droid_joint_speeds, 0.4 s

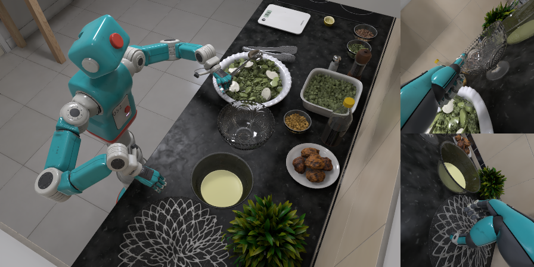R joints 69 70 -49 123 -109 78 -146, 346 -188 1036, 0 0 -100, 97 26 0, 41, tips 10 6 82, 14 56 82, 3 56 82, -8 56 81, -18 58 72. L joints 11 62 9 114 75 -53 6, 377 242 1025, 34 -28 -90, -89 22 -41, 0, tips 43 -63 52, 15 -31 37, 3 -30 36, -8 -28 32, -19 -29 31. Torso joints 382. Camera 719 -502 1936, -31 49 -82, 88 48 -4

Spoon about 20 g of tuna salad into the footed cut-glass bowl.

[0.00, 0.00, 0.00, 0.00, 0.00, 0.00, 0.00, 0.35, 0.000, 0.000, 0.000, 0.000, 0.000, 0.000, 0.000, 0.000, 0.000, 0.000, 0.000, 0.000, 0.000, 0.000, 0.000, 0.35, 0.05, -0.01, 0.13, 0.38, -0.21, 0.41, 1.00, 0.000, 0.000, 0.000, 0.000, 0.000, 0.000, 0.000, 0.000, 0.000, 0.000, 0.000, 0.000, 0.000, 0.000, 0.000, 0.000]
